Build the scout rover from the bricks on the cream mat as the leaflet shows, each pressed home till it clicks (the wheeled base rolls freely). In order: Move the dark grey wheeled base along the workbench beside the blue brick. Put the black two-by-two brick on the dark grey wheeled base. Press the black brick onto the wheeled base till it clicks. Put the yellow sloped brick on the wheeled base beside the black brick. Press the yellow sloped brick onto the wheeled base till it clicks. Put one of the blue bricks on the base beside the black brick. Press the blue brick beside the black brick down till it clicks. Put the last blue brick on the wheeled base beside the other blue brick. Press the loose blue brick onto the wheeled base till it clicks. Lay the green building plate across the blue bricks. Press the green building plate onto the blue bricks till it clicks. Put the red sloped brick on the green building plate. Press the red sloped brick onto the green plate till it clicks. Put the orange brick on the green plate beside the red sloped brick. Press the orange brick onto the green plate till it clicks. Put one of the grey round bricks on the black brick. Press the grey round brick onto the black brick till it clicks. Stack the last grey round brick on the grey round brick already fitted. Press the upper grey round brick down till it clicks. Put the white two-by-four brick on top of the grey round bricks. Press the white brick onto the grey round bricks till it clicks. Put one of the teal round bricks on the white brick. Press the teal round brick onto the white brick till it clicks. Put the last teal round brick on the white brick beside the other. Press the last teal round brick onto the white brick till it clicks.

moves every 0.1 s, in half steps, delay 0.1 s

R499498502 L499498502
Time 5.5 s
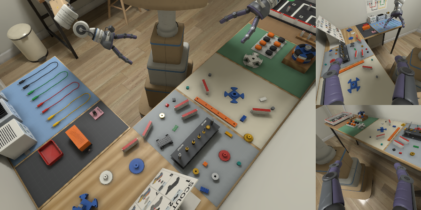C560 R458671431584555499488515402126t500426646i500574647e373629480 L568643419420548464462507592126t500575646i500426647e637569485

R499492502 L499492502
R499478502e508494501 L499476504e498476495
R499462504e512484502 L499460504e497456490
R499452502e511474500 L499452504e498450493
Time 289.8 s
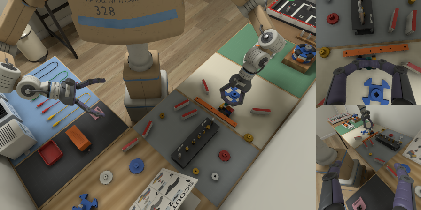C560 R435658354582555515507515401126t500426646i500574647e347621387 L564703367463587466433500574000t500508628i500495628e587630443

L496518502t500491495i500513492
L498518503t500488494i500518489
L500512504
L500504504
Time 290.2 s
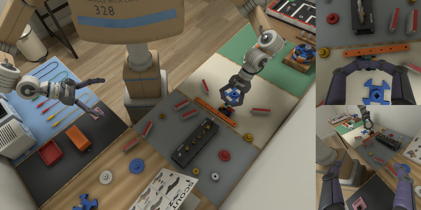C560 R435659354582555515507516402126t500426646i500574647e347621387 L564703367463587466433500574000t500507627i500495627e587630442

L501494506t500500504i500500504
L501486506t500499503
L500482504t500500501i500502500
L498486503t500493495i500511493
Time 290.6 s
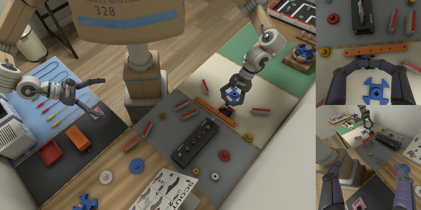C560 R436658354582555515507516402126t500426646i500574647e347622387 L565701368463587467433500574000t500508630i500494631e587629443

Lt500489492i500518487
Lt500487491i500520485
Li500519486
L499492502t500489492i500517487
L501480503t500497496i500507493
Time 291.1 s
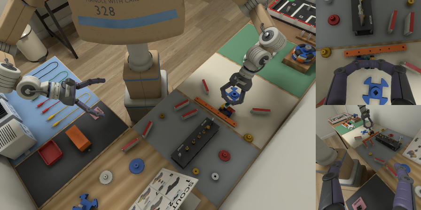C560 R436658354582555515507516402126t500426646i500574647e347621387 L565700368463587467433500574000t500506629i500496630e588629443

L502466504t500510500i500490499e522474502
L507448511t500516501i500480501e532456508
L518432521t500516502e533446516
L530426531e534434526
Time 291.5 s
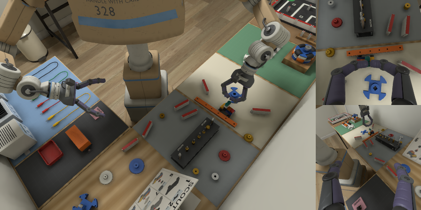C560 R436658354582555515508516402126t500426646i500574647e347621387 L566692369463587467433500574017t500518629i500484629e593620446

L536428537e523440531
L538436538i500499500
L537446535
L528462527t500499500
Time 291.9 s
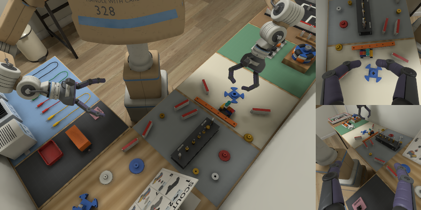C560 R436658354582555515508516402126t500426646i500574647e347621387 L574677376463587467433500574032t500525630i500476630e596610453

L517474518e504478512
L506486509e506482506
hold
hold
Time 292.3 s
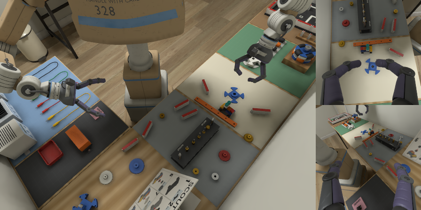C560 R436659354582555515507516402126t500426646i500574647e347622387 L578673379463587467433500574031t500524630i500476630e596607454

hold
hold
hold
hold
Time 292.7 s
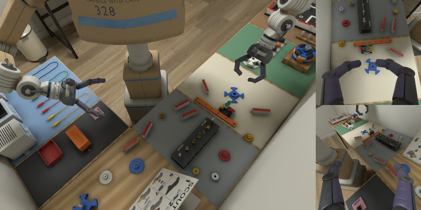C560 R436658354582555515507516401126t500426646i500574647e347622387 L578673379463587467433500574031t500524630i500476630e596607454

hold
hold
hold
hold
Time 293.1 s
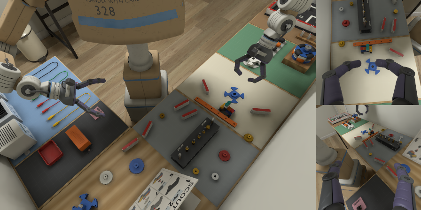C560 R436658354582555515507516402126t500426646i500574647e347622387 L578673379463587467433500574031t500524630i500476630e596607455

done
